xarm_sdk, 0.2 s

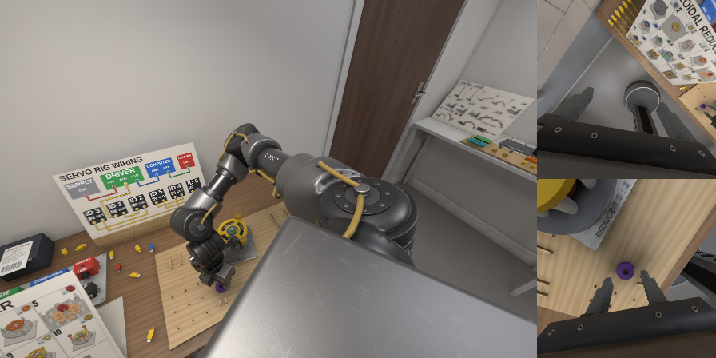R 369 -243 63, 0 0 -100, -100 -8 0, 49. L 521 359 445, 0 0 -100, 0 -100 0, 110. Base. Head -60 42. Camera 92 -73 755, 37 -64 -67, -87 -50 0
right.set_servo_cartesian([369.1, -242.6, 63.5, -179.9, -0.3, -85.4])
right.set_gripper_position(377)
left.set_servo_cartesian([521.2, 359.0, 444.9, 180.0, 0.0, 0.0])
left.set_gripper_position(850)
base.move(0.0, 0.0, 0.0)
head.move(-60.0, 41.9)

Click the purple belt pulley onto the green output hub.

right.set_servo_cartesian([369.3, -242.5, 61.0, -179.8, -0.2, -85.4])
left.set_servo_cartesian([521.4, 359.5, 444.9, 180.0, 0.0, 0.0])
